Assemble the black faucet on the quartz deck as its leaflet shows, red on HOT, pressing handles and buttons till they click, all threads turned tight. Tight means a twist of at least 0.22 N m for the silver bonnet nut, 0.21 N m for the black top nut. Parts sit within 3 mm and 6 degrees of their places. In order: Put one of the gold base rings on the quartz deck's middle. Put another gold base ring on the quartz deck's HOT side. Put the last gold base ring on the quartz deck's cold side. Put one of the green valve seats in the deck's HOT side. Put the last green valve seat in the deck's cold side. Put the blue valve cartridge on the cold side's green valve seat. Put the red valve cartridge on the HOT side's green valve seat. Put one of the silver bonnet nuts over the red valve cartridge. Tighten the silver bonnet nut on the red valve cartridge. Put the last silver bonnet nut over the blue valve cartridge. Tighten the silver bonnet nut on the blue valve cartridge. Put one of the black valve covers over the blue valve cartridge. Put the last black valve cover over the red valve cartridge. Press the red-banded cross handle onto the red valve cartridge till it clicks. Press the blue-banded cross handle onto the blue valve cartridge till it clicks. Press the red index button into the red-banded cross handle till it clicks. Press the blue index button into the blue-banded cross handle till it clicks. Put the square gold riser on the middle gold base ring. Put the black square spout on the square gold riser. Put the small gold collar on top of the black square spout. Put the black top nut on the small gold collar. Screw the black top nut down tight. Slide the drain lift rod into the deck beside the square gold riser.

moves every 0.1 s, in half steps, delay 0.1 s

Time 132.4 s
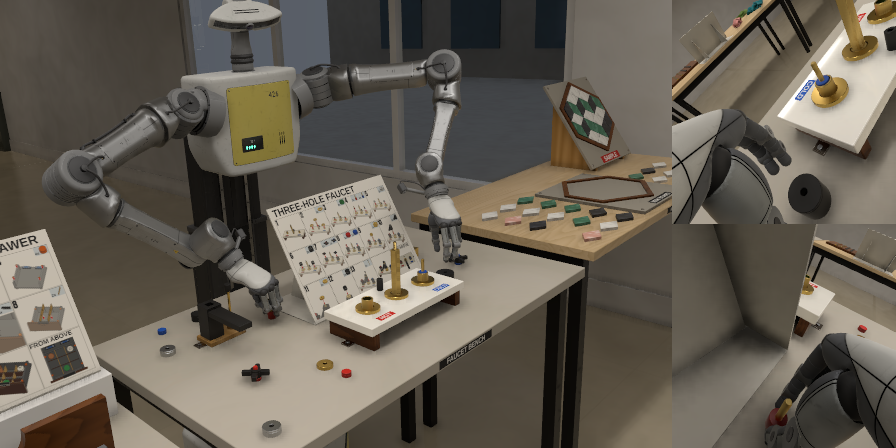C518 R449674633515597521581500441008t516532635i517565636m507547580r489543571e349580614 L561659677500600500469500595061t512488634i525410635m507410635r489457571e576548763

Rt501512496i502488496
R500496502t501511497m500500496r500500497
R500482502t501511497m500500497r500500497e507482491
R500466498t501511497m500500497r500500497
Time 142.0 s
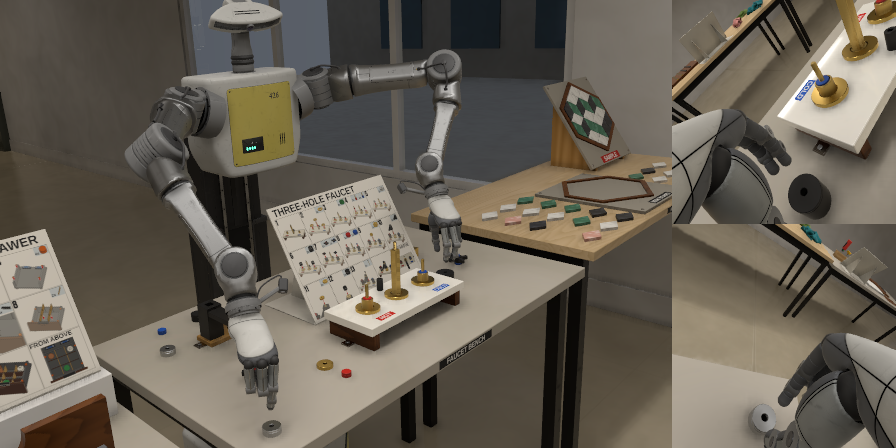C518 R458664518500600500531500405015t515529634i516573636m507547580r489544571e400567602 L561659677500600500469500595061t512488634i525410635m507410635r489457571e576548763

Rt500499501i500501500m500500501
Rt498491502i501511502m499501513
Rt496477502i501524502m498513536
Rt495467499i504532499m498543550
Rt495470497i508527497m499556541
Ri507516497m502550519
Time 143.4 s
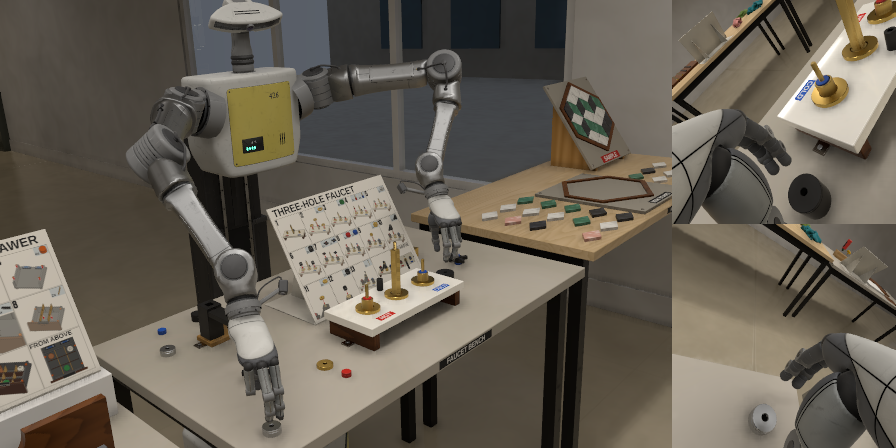C518 R458664517500600500531500405089t510499634i525603636m507604635r489544571e401568602 L561659677500600500469500595061t512488634i525410635m507410635r489457571e576548763

R500506500t502510500i500489500m500489500
R500506500t502511500i500489500m500489500
R500504500t502511500i500489500m500490500
R498504500t501504500i500495500m500495500
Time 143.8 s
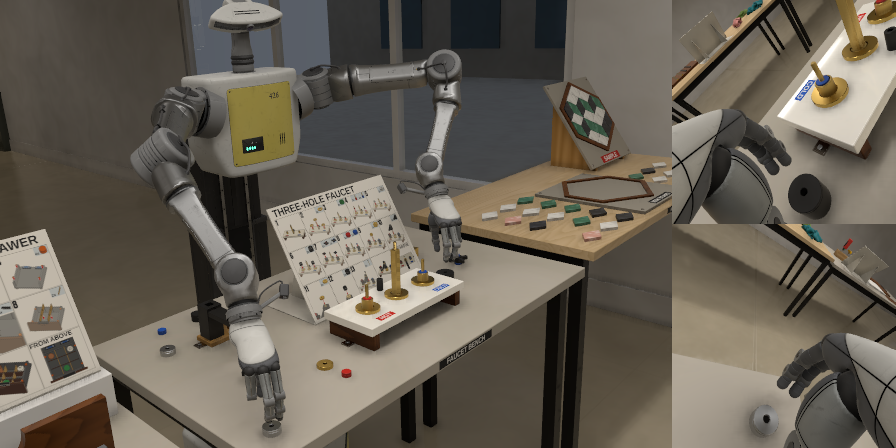C518 R459666516500600500531500405063t512511634i525590635m507590635r489544571e403570602 L561659677500600500469500595061t512488634i525410635m507410635r489457571e576548763

R498506502t500503500i500496500m500496500
R500504502t500503500
R500504500t500508499i500495499m500495499r500500499
R500504500t500500501i500499500m501500500r500499500
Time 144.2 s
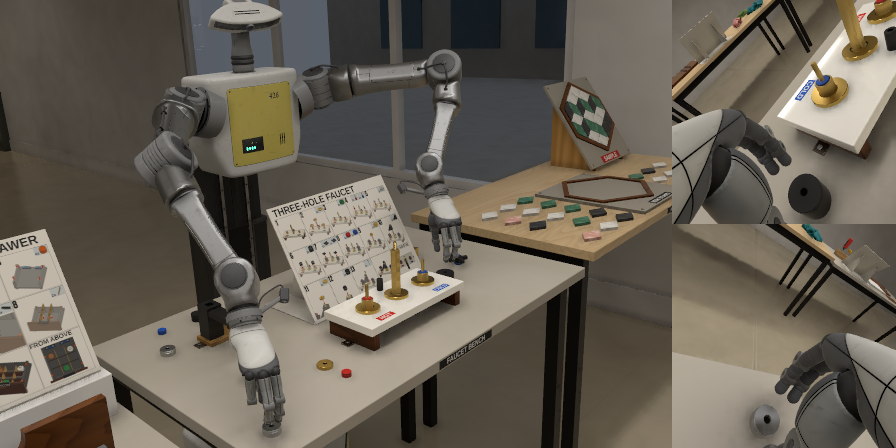C518 R459668516500600500531500405050t513517634i525583636m506583635r489544571e405572603 L561659677500600500469500595061t512488634i525410635m507410635r489457571e576548763

R500504500t500502500i500499500m500499500
R500504502t500498500i500502500m500502500r500500501
R500504502i500501500m500501500
R498504502t500499500
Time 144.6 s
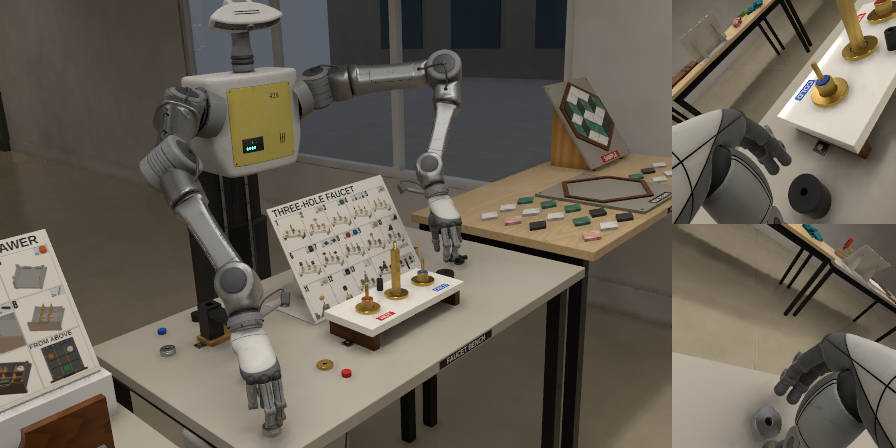C518 R459669514500600500531500405046t514520634i525582635m507582635r489543571e407574603 L561659677500600500469500595061t512488634i525410635m507410635r489457571e576548763

R498504502
R498508502
R500512502
R500514502
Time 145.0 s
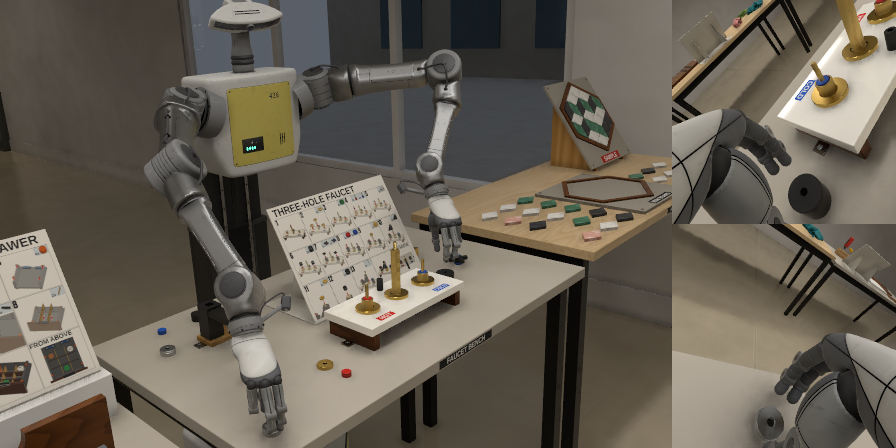C518 R459671514500600500531500405047t513519634i525583635m507583635r489543572e409577604 L561659677500600500469500595061t512488634i525410635m507410635r489457571e576548763

R499518504
R497518507
hold
R499498506
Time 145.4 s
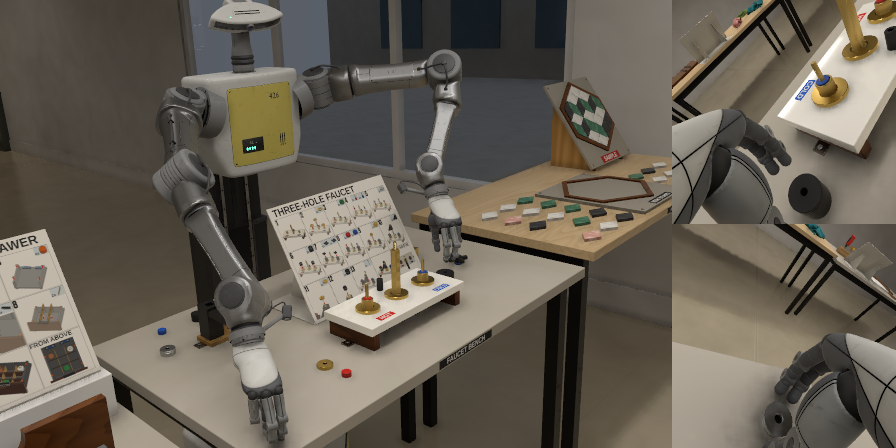C518 R459676513500600500531500405047t513519634i525583635m507583635r489543572e412583606 L561659677500600500469500595061t512488634i525410635m507410635r489457571e576548763

hold
hold
Rt501504500i500497500m500497500
Rt501505500i500495500m500495500
Rt501505500
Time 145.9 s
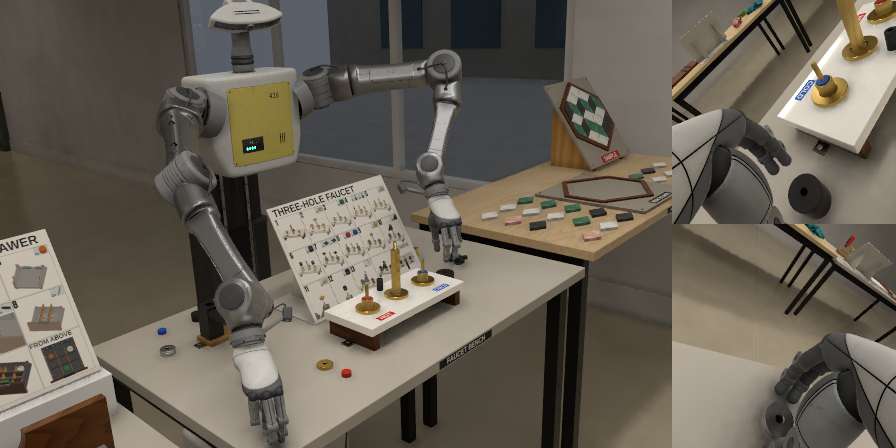C518 R460676513500600500531500405046t513520634i525582635m507582635r489543572e412583606 L561659677500600500469500595061t512488634i525410635m507410635r489457571e576548763

Rt501504500i500495500m500495500
Rt501504500i500495500m500495500
Ri500495500m500495500
Rt501504500i500495500m500495500
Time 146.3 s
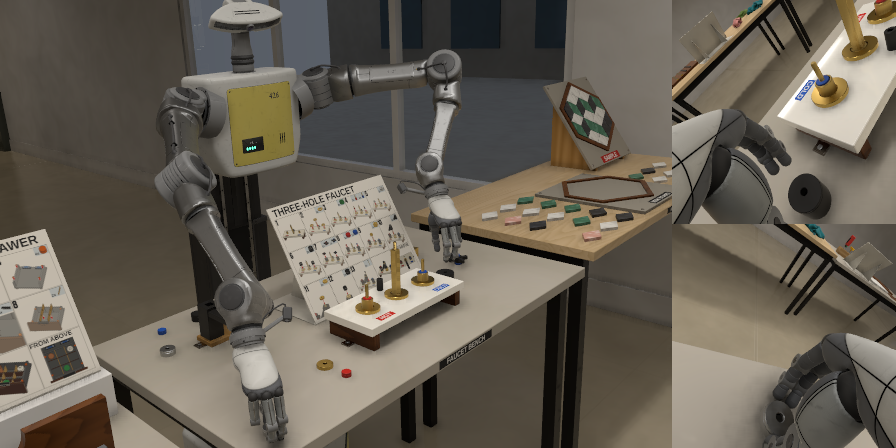C518 R460676513500600500531500405035t514525634i525576635m507575635r489543572e412583606 L561659677500600500469500595061t512488634i525410635m507410635r489457571e576548763

Rt501504500i500495500m500495500
Rt500500499i500499500m499500500
Rt501511497i499496498m500496498r500500498
Rt502522494i499491497m500492496r500500497
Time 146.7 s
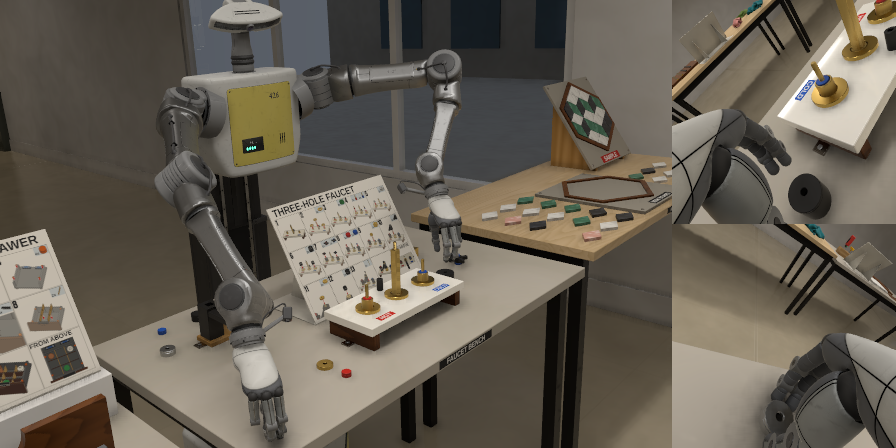C518 R460676513500600500531500405030t514526634i526572636m506572635r489543572e412583606 L561659677500600500469500595061t512488634i525410635m507410635r489457571e576548763

Rt503529491i498487496m500487495r500500497
R497486509t502527491i498486496r500500497
R497472509t502526492m499487495r500500497
R502464514500498500500t502526492r500500497e490462489
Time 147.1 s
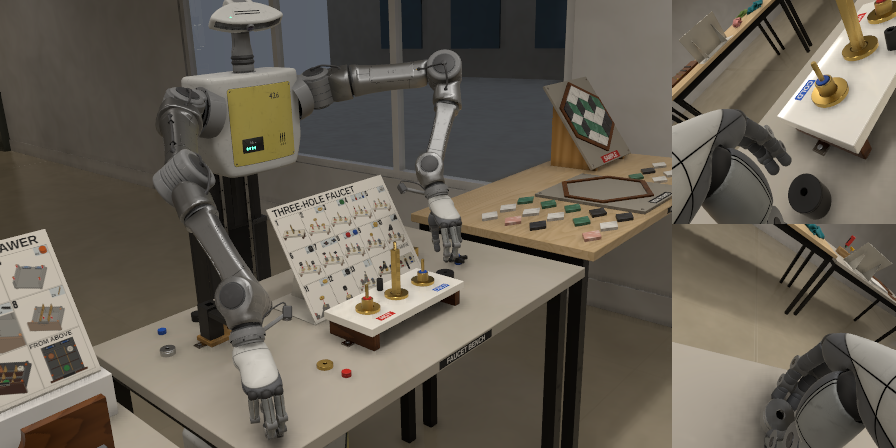C518 R459675513500600500531500405026t515529633i526572635m507571635r489544568e412582606 L561659677500600500469500595061t512488634i525410635m507410635r489457571e576548763

R509464529500492500500t502526492r500500497e487452484
R521468551500484500500t502526491i498486496r500501497e471448486
R530470574500474500500t502526491r500501497
R539470589502468500500t502526491r500501497
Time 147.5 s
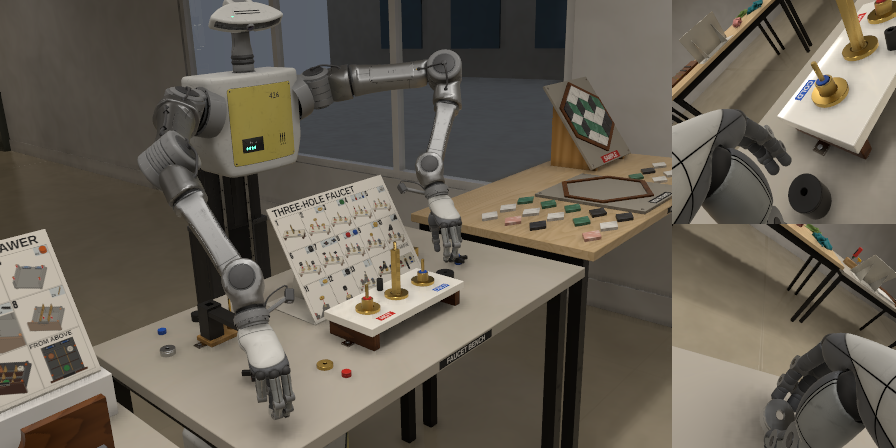C518 R463668520499600499539499408026t515529634i526572635m506571635r489544564e406571603 L561659677500600500469500595061t512488634i525410635m507410635r489457571e576548763

R541468593502466500500t502526491
R544468594502466498500t502526492r500501498
R544470594504464499500t501526492
R544470594504464499500t501526492r500502499
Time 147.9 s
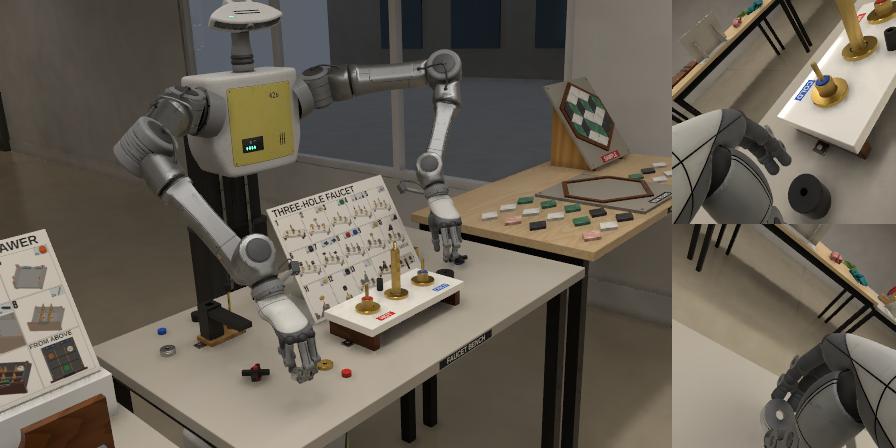C518 R473662539500600499561499421026t515529634i526572635m506571635r489545561e395563601 L561659677500600500469500595061t512488634i525410635m507410635r489457571e576548763

R546470594502464500500t501526492e504466499
R545470592502466500500t501526491
R545470592502466500500t501526491
R545470592502464500500t501526491
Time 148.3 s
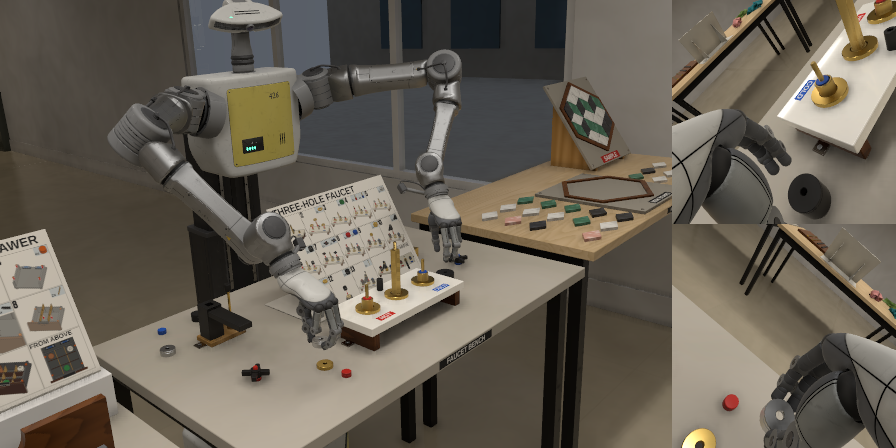C518 R483655559500600499579499439026t515529634i526572635m506571635r489547560e393557601 L561659677500600500469500595061t512488634i525410635m507410635r489457571e576548763

R545468592502464500500t501526491
R545470592502464500500t501526491
R545470592502466502500t501526491e545462505
R545468592502466502500t501526492e548460506
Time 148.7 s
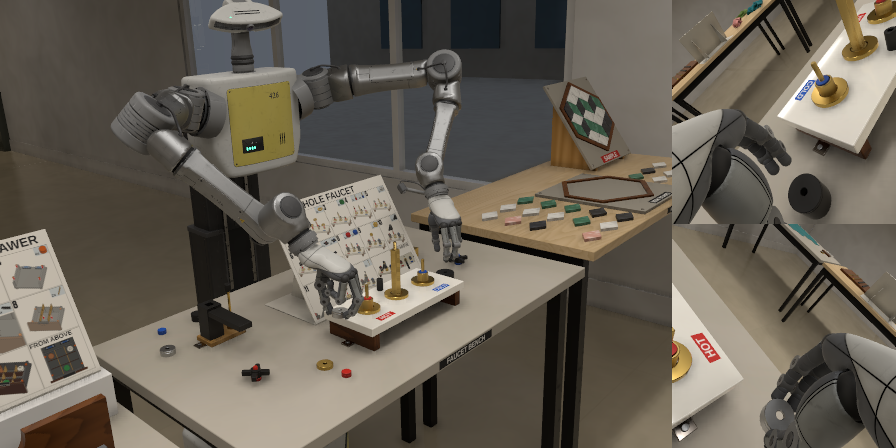C518 R493649578500600499592499462026t515529634i526572635m506571635r489547560e396551601 L561659677500600500469500595061t512488634i525410635m507410635r489457571e576548763

R545468592502464500500t501526492e550462508
R543470588500466500500t501526491e557460511
R542472584500468500500t500526491
R534480571502474500500t500526491
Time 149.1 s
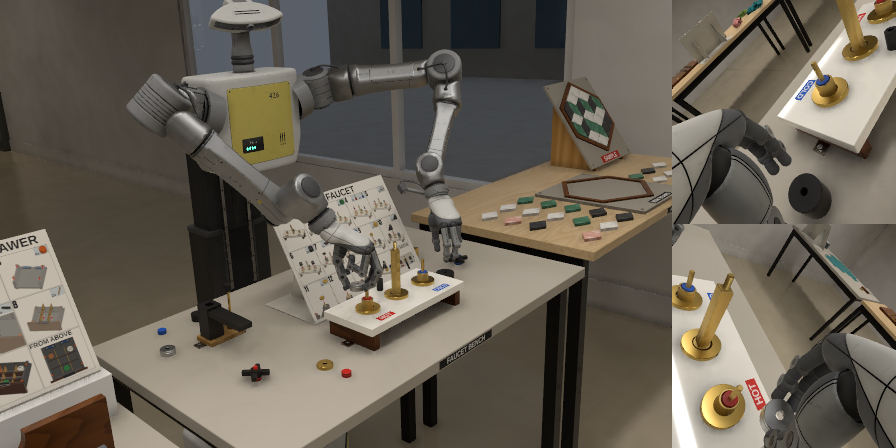C518 R503643597500600499599500487026t515529634i526572635m506571635r489547560e404542603 L561659677500600500469500595061t512488634i525410635m507410635r489457571e576548763

R524492551502480500500t500526491
R513504532502488500500t500526491m500488496
R504516513t500526491
R499516504500498500500t500526491
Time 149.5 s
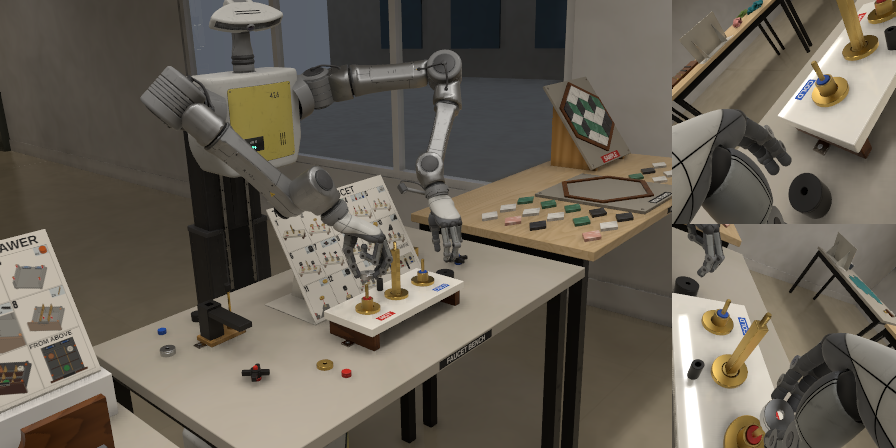C518 R508642607500600500600500499026t515529634i526572635m506571635r489547560e411539604 L562659677500600500469500595061t512488634i525410635m507410635r489457571e576548763

R496508501t500526491
Rt500526491
Rt500526491
Rt500526491
Rt500526491
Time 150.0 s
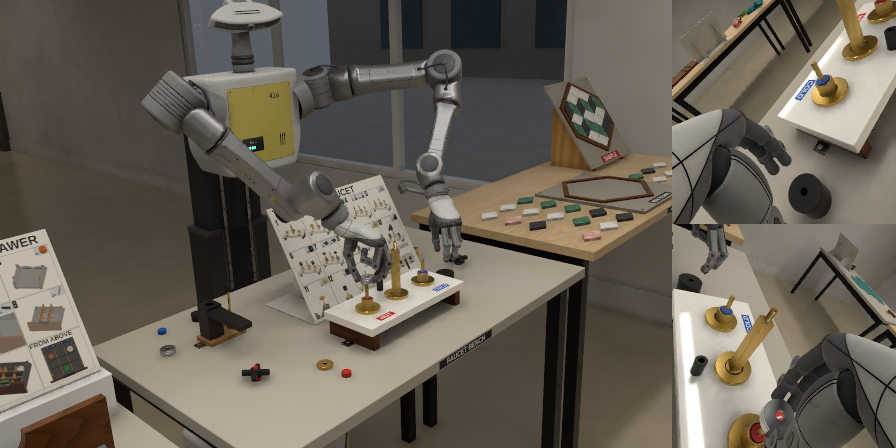C518 R508644607500600500600500500026t515529634i526572635m506571635r489547560e412541604 L561659677500600500469500595061t512488634i525410635m507410635r489457571e576548763

Rt499526491
R498498500t499526491
R498498498t499526491
R498498500t499526491
Rt499526491
Rt499526491
Rt499526491
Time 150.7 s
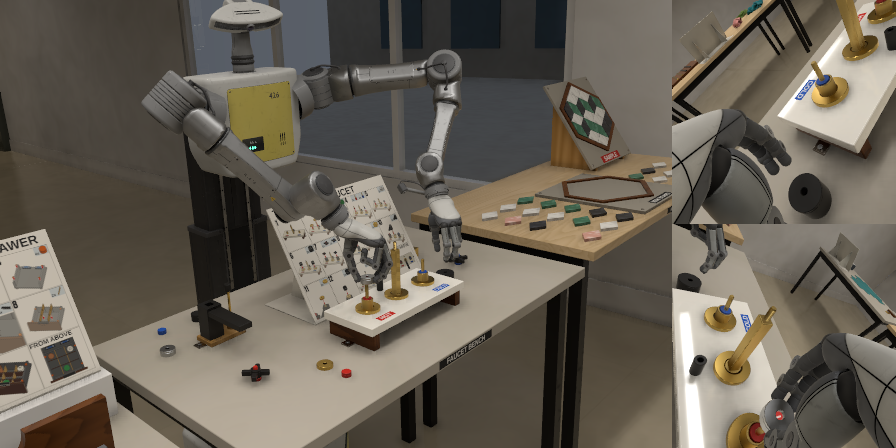C518 R508644606500600500600500500026t515529634i526572635m506571635r489547560e412541604 L561659677500600500469500595061t512488634i525410635m507410635r489457571e576548763

R498500500504500501500t499526491
R496500501507500505500t499526491
R496498501507500505500t499526491
R498496500507500505500t499526491i498485496
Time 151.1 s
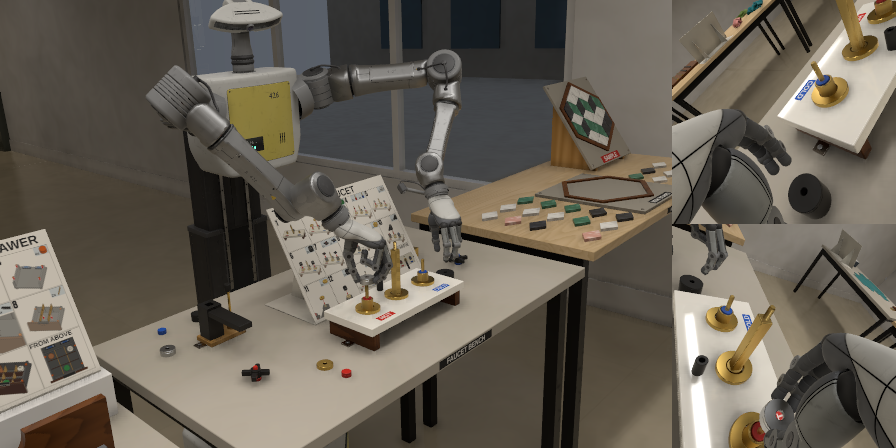C518 R508645606498600503600502500026t515529634i526572635m506571635r489547560e414539605 L561659677500600500469500595061t512488634i525410635m507410635r489457571e576548763

R496498499507500505500t499526491
R496496499505500505500t498526491
R498498500503500504500t498526491
Rt498526491
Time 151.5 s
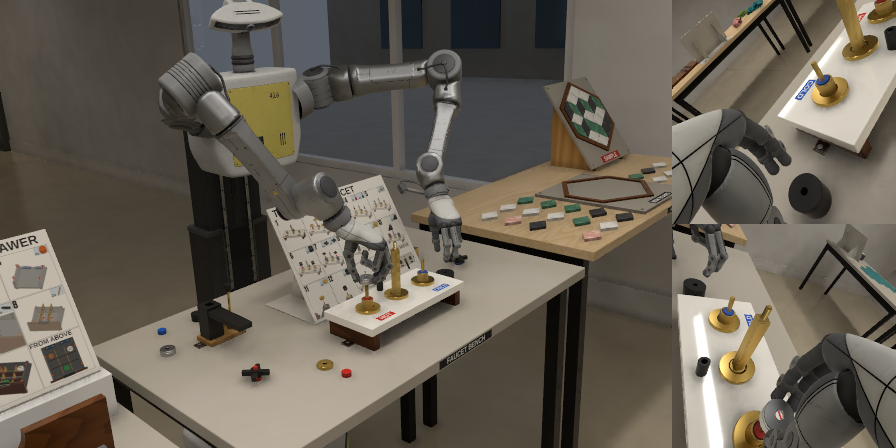C518 R508644606495600508600505500026t515529634i526572635m506571635r489547560e420533608 L562659677500600500469500595061t512488634i525410635m507410635r489457571e576548763

Rt498526491
Rt498526491
Rt498526491
R496498503t498526491
R496506503t498526491
R496518501t498526491
